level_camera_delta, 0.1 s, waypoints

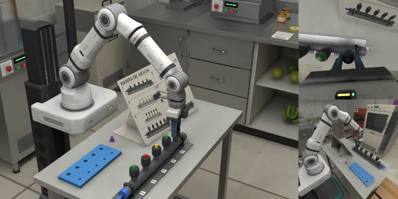R 103 893 1446, 0 100 0, 37 0 93, 34. Camera 987, 0 46 89, 100 1 0

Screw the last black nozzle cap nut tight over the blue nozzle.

R499498500500500500509
